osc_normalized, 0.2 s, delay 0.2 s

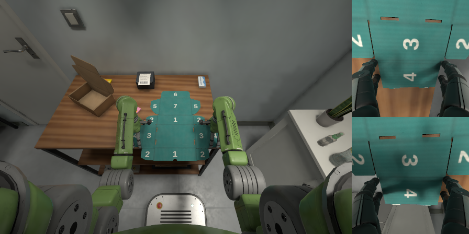R 472 -206 815, -5 0 -100, 100 0 -5, 126, tips 18 -74 147, 18 77 145, -18 77 145, -18 -74 146. L 472 213 815, -5 0 -100, -100 -1 5, 126, tips 18 74 147, 18 -77 145, -18 -77 145, -18 74 147. Base. Head 0 56. Camera 104 0 1547, 56 0 -83, 0 -100 0

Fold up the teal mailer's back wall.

[0.024, -0.025, 0.072, 0.000, 0.000, 0.000, -1.00, 0.000, 0.000, 0.000, 0.000, -0.010, 0.005, 0.000, -0.007, 0.001, 0.000, 0.000, 0.000, 0.018, 0.029, 0.073, 0.000, 0.000, 0.000, -1.00, 0.000, 0.000, 0.000, 0.000, 0.010, 0.004, 0.000, 0.000, 0.000, 0.000, 0.000, 0.000, 0.000, 0.000, 0.000, 0.000, 0.000]
